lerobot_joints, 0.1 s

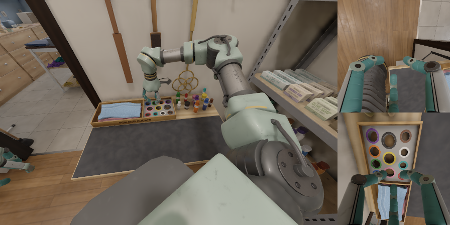R joints 107 41 -113 91 -111 93 76, 559 -275 123, 8 -5 -100, -54 84 -9, 34, tips 0 -26 146, 22 12 146, -21 12 146. L joints 119 54 -122 114 -111 83 34, 485 294 140, 18 1 -98, 98 1 18, 49, tips 0 33 147, 28 -17 147, -28 -16 147. Torso joints 268. Base. Head -36 46. Camera 91 -47 545, 56 -41 -72, -58 -81 0
{"right_j1.pos": 107.2, "right_j2.pos": 41.4, "right_j3.pos": -112.9, "right_j4.pos": 90.8, "right_j5.pos": -110.5, "right_j6.pos": 92.8, "right_j7.pos": 76.3, "right_grip.pos": 24, "right_thumb_x.pos": 0.0, "right_thumb_y.pos": -25.6, "right_thumb_z.pos": 146.1, "right_index_x.pos": 21.6, "right_index_y.pos": 12.2, "right_index_z.pos": 145.8, "right_middle_x.pos": -21.3, "right_middle_y.pos": 12.2, "right_middle_z.pos": 145.9, "left_j1.pos": 119.1, "left_j2.pos": 53.7, "left_j3.pos": -122.1, "left_j4.pos": 114.3, "left_j5.pos": -111.3, "left_j6.pos": 83.4, "left_j7.pos": 33.6, "left_grip.pos": 35, "left_thumb_x.pos": 0.0, "left_thumb_y.pos": 32.7, "left_thumb_z.pos": 146.6, "left_index_x.pos": 28.4, "left_index_y.pos": -16.5, "left_index_z.pos": 146.9, "left_middle_x.pos": -28.0, "left_middle_y.pos": -16.4, "left_middle_z.pos": 147.1, "t1.pos": 268.4, "forward.pos": 0.0, "left.pos": 0.0, "turn_left.pos": 0.0, "pan.pos": -35.6, "tilt.pos": 45.8}

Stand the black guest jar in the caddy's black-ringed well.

{"right_j1.pos": 107.5, "right_j2.pos": 46.1, "right_j3.pos": -113.0, "right_j4.pos": 93.2, "right_j5.pos": -110.8, "right_j6.pos": 94.1, "right_j7.pos": 83.0, "right_grip.pos": 24, "right_thumb_x.pos": 0.0, "right_thumb_y.pos": -25.2, "right_thumb_z.pos": 145.9, "right_index_x.pos": 20.1, "right_index_y.pos": 11.8, "right_index_z.pos": 145.8, "right_middle_x.pos": -19.4, "right_middle_y.pos": 11.3, "right_middle_z.pos": 145.9, "left_j1.pos": 122.5, "left_j2.pos": 58.3, "left_j3.pos": -123.5, "left_j4.pos": 123.8, "left_j5.pos": -113.4, "left_j6.pos": 85.4, "left_j7.pos": 37.7, "left_grip.pos": 35, "left_thumb_x.pos": 0.0, "left_thumb_y.pos": 31.9, "left_thumb_z.pos": 146.6, "left_index_x.pos": 28.4, "left_index_y.pos": -16.7, "left_index_z.pos": 146.9, "left_middle_x.pos": -27.2, "left_middle_y.pos": -15.8, "left_middle_z.pos": 147.0, "t1.pos": 268.6, "forward.pos": -0.1, "left.pos": -0.1, "turn_left.pos": 0.0, "pan.pos": -35.6, "tilt.pos": 45.8}
